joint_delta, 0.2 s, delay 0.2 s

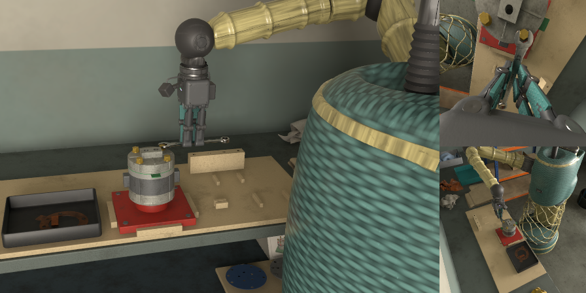R joints 120 42 67 119 108 78 5, 627 -112 178, 1 1 -100, 91 -42 1, 13. Torso joints 551. Base. Camera -246 658 642, 66 -65 -38, -69 -72 3

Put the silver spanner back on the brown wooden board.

R512516502501511514478487 B500500500
